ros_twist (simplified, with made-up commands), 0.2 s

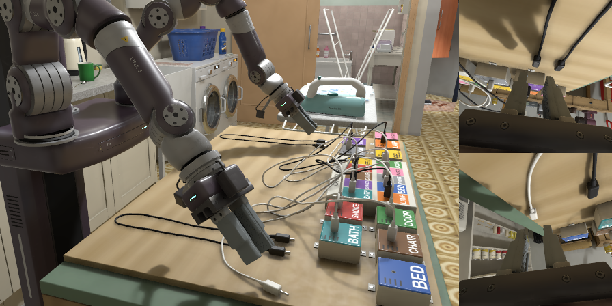R 580 -369 72, 67 -22 -70, 30 95 -1, 26. L 566 320 71, 71 -1 -71, 1 100 0, 26. Base. Camera 701 -860 390, -30 90 -32, 95 32 0

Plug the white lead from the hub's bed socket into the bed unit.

right_twist: {linear: {x: 0.063, y: -0.022, z: -0.098}, angular: {x: 0.04, y: 0.02, z: 0.09}}
right_gripper: {position: 0.026}
left_twist: {linear: {x: 0.074, y: -0.008, z: -0.094}, angular: {x: 0.04, y: 0.02, z: 0.09}}
left_gripper: {position: 0.026}
cmd_vel: {linear: {x: 0.000, y: 0.000}, angular: {z: 0.00}}
